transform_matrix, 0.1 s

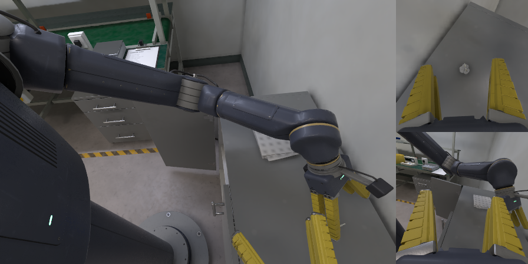R 397 -177 1029, 22 97 -9, 98 -22 3, 110. L 605 -219 892, 19 -63 -76, -96 -29 0, 110. Camera 280 -199 1406, 17 58 -80, 91 -40 -10
right matrix: -0.012 0.975 0.222 0.397 0.091 -0.220 0.971 -0.177 0.996 0.031 -0.086 1.029; gripper: 0.110
left matrix: 0.216 -0.958 0.188 0.605 -0.724 -0.287 -0.627 -0.219 0.655 -0.001 -0.756 0.892; gripper: 0.110

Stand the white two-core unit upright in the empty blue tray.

left matrix: 0.241 -0.947 0.210 0.606 -0.716 -0.320 -0.620 -0.225 0.655 -0.001 -0.756 0.883; gripper: 0.070
